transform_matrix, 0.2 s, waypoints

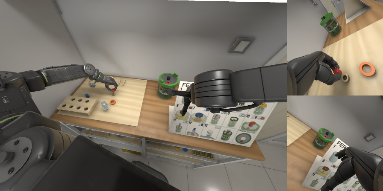R 402 -28 1106, 0 0 -100, 100 0 0, 81, tips 13 -10 103, 18 89 104, 3 90 105, -11 90 102, -24 88 86. L 471 432 928, 0 0 -100, -71 71 0, 11, tips 13 -28 103, 19 -51 105, 5 -52 104, -8 -35 48, -18 -35 43. Base. Head 24 49. Camera 124 34 1423, 59 26 -76, 41 -91 0
right matrix: 0.000 1.000 -0.003 0.402 1.000 0.000 -0.001 -0.028 -0.001 -0.003 -1.000 1.106; gripper: 0.081; thumb: 0.013 -0.010 0.103; index: 0.018 0.089 0.104; middle: 0.003 0.090 0.105; ring: -0.011 0.090 0.102; little: -0.024 0.088 0.086
left matrix: -0.707 -0.707 0.001 0.471 -0.707 0.707 0.003 0.432 -0.003 0.001 -1.000 0.928; gripper: 0.011; thumb: 0.013 -0.028 0.103; index: 0.019 -0.051 0.105; middle: 0.005 -0.052 0.104; ring: -0.008 -0.035 0.048; little: -0.018 -0.035 0.043
base: 0.000 0.000 0.000
head: 0.419 0.860

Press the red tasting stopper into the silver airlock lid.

right matrix: 0.000 1.000 -0.002 0.402 1.000 0.000 -0.001 -0.029 -0.001 -0.002 -1.000 1.106
left matrix: -0.707 -0.708 0.000 0.488 -0.708 0.707 0.003 0.388 -0.002 0.003 -1.000 0.975; gripper: 0.000; thumb: 0.014 -0.042 0.098; index: 0.019 -0.044 0.102; middle: 0.005 -0.044 0.101
